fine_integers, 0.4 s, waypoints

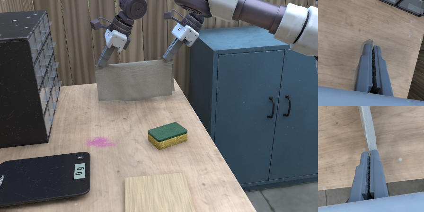R 594 186 136, 42 47 -77, 75 -67 0, 2. L 740 346 138, 42 32 -85, 72 -68 11, 2. Camera -44 1108 495, 53 -73 -42, -82 -57 -3
59419,18563,13650,-24873,-11113,-8861,232,74010,34578,13784,-26544,-11927,-8105,188

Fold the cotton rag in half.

59251,18710,13549,-24880,-11123,-8844,511,73875,34781,13720,-26543,-11925,-8106,0
